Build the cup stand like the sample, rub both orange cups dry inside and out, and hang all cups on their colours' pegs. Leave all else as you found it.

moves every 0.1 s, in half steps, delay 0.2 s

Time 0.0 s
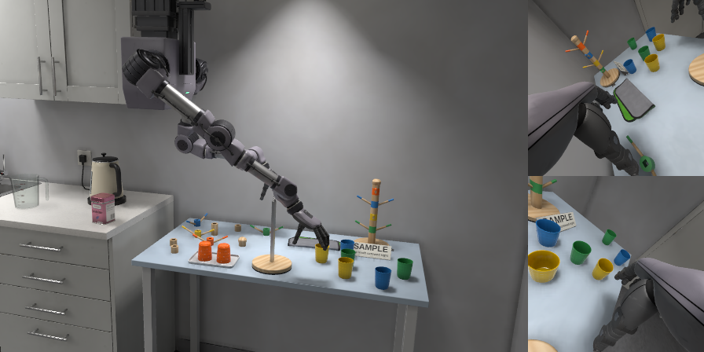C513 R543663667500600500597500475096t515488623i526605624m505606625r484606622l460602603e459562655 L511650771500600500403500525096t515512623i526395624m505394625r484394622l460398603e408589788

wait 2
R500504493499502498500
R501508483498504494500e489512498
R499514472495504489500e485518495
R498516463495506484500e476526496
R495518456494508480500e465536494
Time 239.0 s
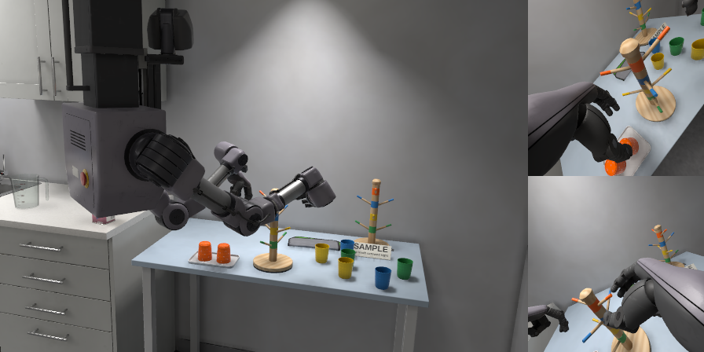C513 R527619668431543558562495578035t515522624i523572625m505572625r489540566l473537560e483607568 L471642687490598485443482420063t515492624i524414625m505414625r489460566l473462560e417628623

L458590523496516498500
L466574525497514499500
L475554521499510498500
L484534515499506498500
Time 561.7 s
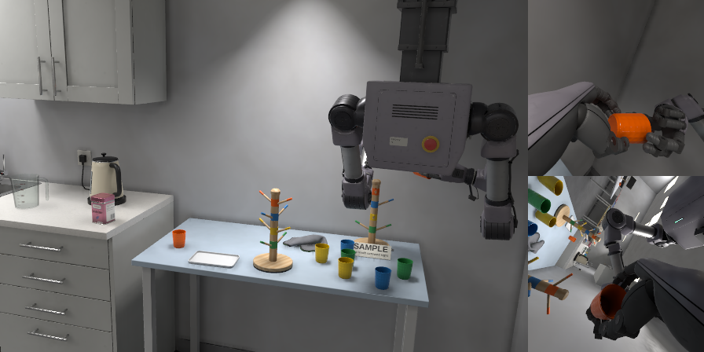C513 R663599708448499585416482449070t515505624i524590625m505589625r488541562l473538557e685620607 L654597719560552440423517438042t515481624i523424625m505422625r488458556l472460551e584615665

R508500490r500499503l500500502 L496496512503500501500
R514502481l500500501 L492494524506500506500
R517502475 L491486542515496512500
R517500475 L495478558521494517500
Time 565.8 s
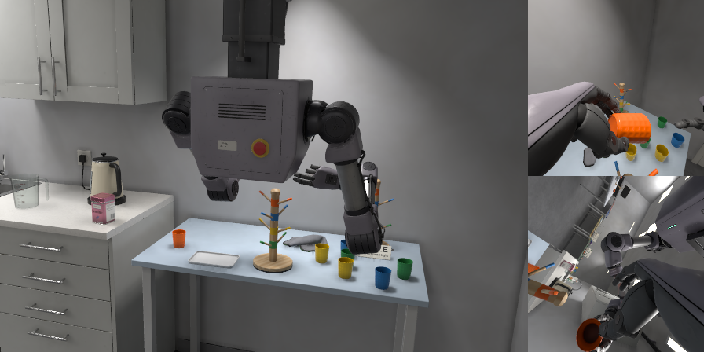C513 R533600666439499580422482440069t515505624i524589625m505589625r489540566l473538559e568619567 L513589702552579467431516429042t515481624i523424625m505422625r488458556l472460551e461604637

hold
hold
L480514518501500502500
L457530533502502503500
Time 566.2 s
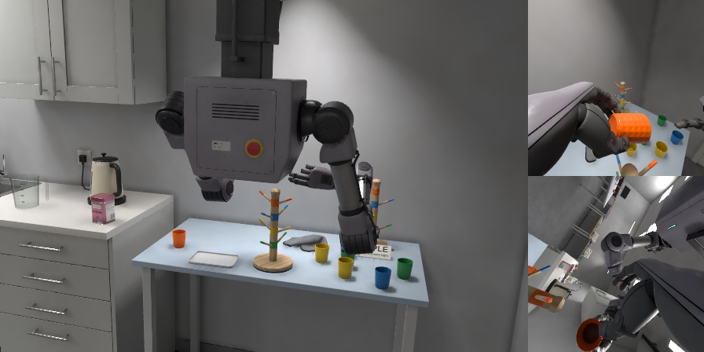C513 R531600666439499580422482440069t515505624i524589625m505589625r489540566l473538559e566619566 L512589701552578467431516429042t515481624i523424625m505422625r488458556l472460551e459604636

L433544548503502505500
L424550552503500505500
L415558548506498506500
L410562542506498506500
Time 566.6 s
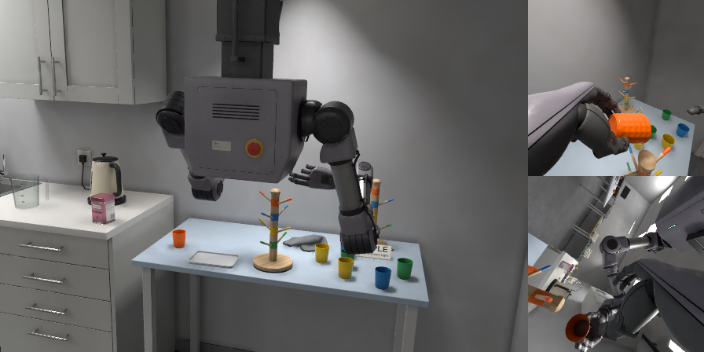C513 R531600666439499579422482440069t515505624i524589625m505589625r489540566l473538559e566619566 L500598710550581468430515430042t515481624i523424625m505422625r488458556l472460551e445604641

L420562528506498506500
L439556516504496507500
L460548505504496507500
L477532498
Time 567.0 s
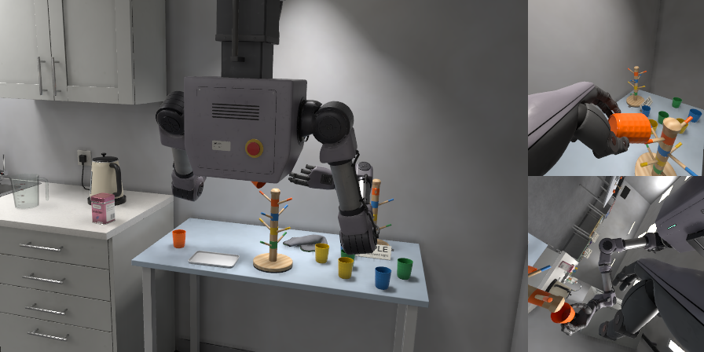C513 R531600666439499579422482440069t515505624i524589625m505589625r489540566l473538559e566619566 L483610717547584472430515430042t515481624i523424625m505422625r488458556l472460551e430605640

L489518498
hold
hold
L500500500
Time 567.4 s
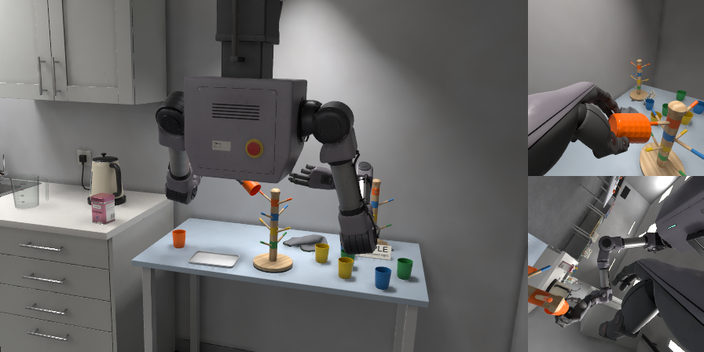C513 R531600666439499579422482440069t515505624i524589625m505589625r489540566l473538559e566619566 L480615717545585473431515429042t515481624i523424625m505422625r488458556l472460551e428606638

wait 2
L512508492
L523516485
L534524475
L539526472
L540530469
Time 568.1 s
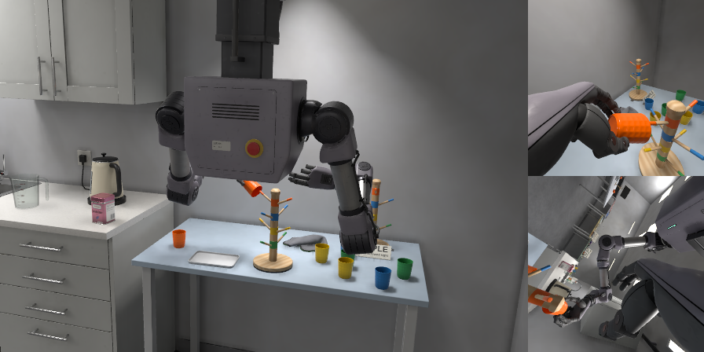C513 R531600666439499579422482440069t515505624i524589625m505589625r489540566l473538559e566619566 L483617714545585473431515429042t515481624i523424625m505422625r488458556l472460551e431609636

L537530469
L530526473
L523522480
L514516489
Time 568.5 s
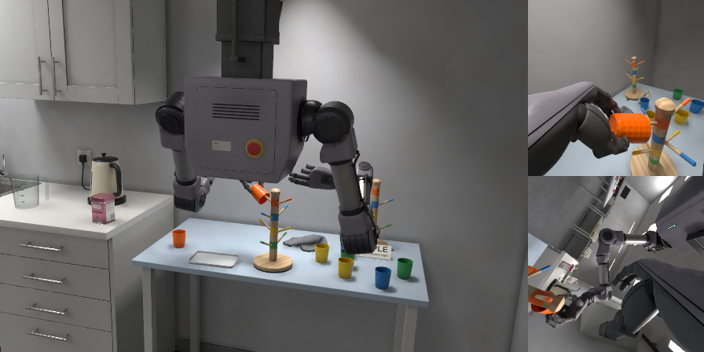C513 R531600666439499579422482440069t515505624i524589625m505589625r489540566l473538559e566619566 L491623708545585473431515429042t515481624i523424625m505422625r488458556l472460551e438613629

L508510495
hold
hold
hold
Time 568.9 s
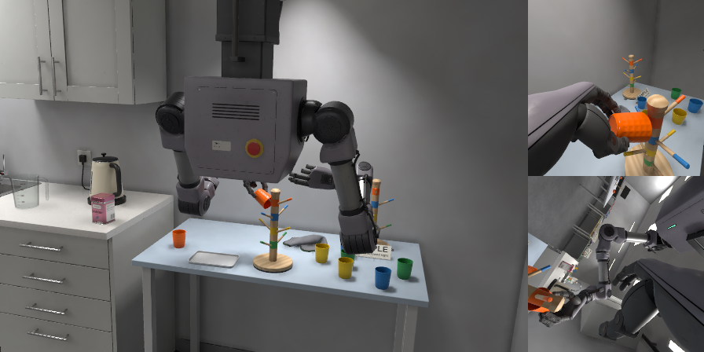C513 R531600666439499579422482440069t515505624i524589625m505589625r489540566l473538559e566619566 L494626706546585474431515429043t516481624i523424625m505422625r488458556l472460551e440614627

L500500500
hold
hold
hold
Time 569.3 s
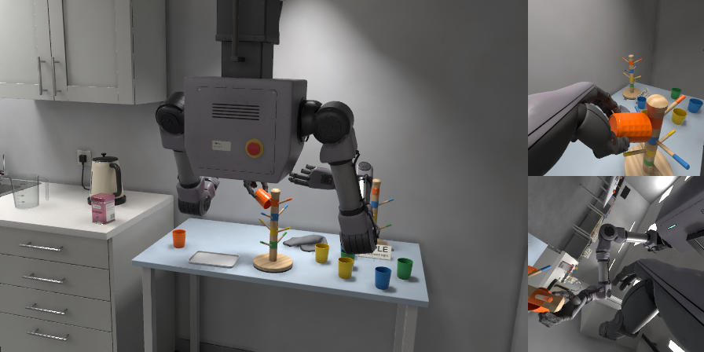C513 R531600666439499579422482440069t515505624i524589625m505589625r489540566l473538559e566619566 L494625706546585473431515429043t516481624i523424625m505422625r488458556l472460551e440614627

L500500500
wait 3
Lt500491499i500505500m500504499
Lt500497500i500501500m500501500
Lt500501500i500499500m500499500
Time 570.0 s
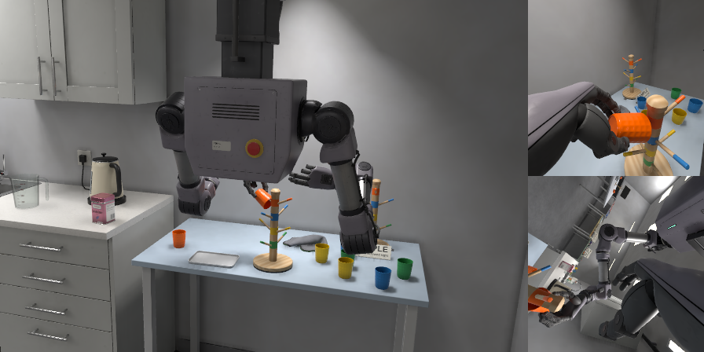C513 R531600666439499579422482440069t515505624i524589625m505589625r489540566l473538559e566619566 L494625706545585473431515429043t516481624i523424625m505422625r488458556l472460551e440614627

hold
Lt500501500i500499500m500499500
Lt500501500i500499500m500499500
Lt500503500i500496500m500497500
Lt500508500i501493500m500493500r500501503l500501503
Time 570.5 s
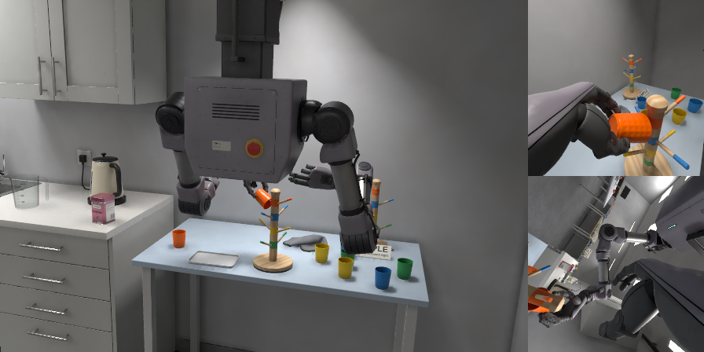C513 R531600666439499579422482440069t515505624i524589625m505589625r489540566l473538559e566619566 L494625706545585473431515429046t516483624i523423626m505421625r488458556l472460551e440614627

Lt500511500i501491500m500491500r500502506l501502505
Lt500512500i501490500m500489500r500502508l501502506
Lm500493500l500501505
Lm500497500r500500504
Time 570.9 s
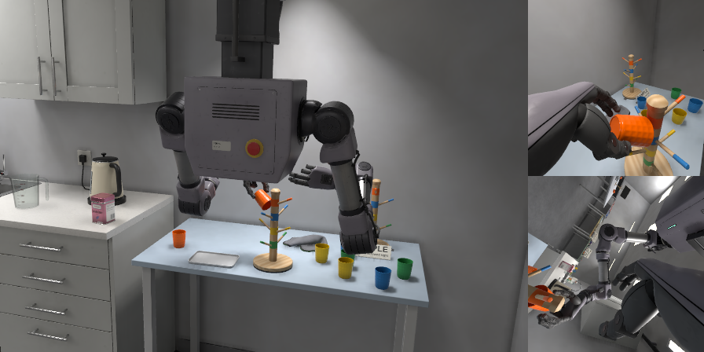C513 R531600666439499579422482440069t515505624i524589625m505589625r489540566l473538559e566619566 L494626706545585473431515429062t516491624i524415626m505413626r489459560l473462555e440614627

Li500498500l500500502
Lr500500502
R497502499497500502500 L498498501l500500501
R485506495487500506500 L492492505
R473512491473500510500 L482484509
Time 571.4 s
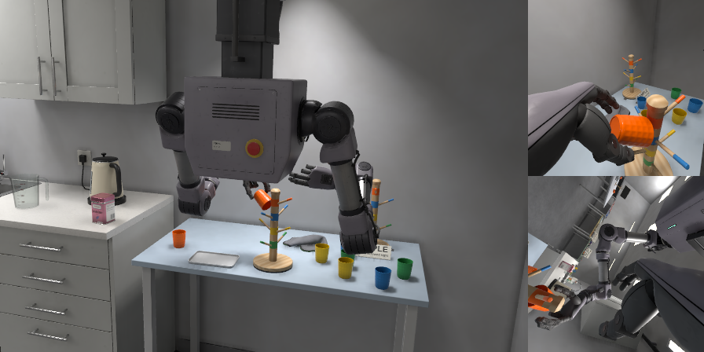C513 R531600666439499579422482440069t515505624i524589625m505589625r489540566l473538559e566619566 L494626706545585473431515429074t515498624i525409626m505408626r489460566l473462559e440614627

R464518488462500515500 L473480513
R461522487454500521500 L466480517498498501500
R461524487449500524500 L456490521499494503500
R464524488446500523500 L449502524502490506500
